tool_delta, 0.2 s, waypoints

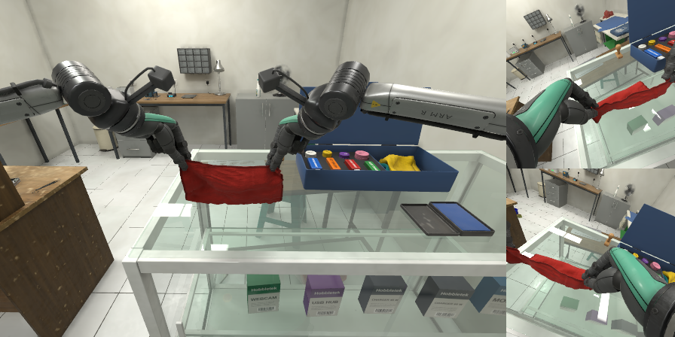R 45 220 446, -35 93 8, 1 -8 100, 0, tips 14 40 125, 24 46 124, 5 46 125, -10 43 56, -22 42 51. L -149 216 442, 34 94 8, -1 9 -100, 0, tips 15 -40 125, 24 -50 125, 6 -48 125, -10 -43 56, -22 -41 51. Base. Head 0 23. Camera 367, 0 46 89, 100 0 0

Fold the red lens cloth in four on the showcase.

R493477517500500500500t502516494i498495498m500494497r500500500l500500501 L494523516500500500500t501484495i498509497m500506497r500500500l500500500 B500500500
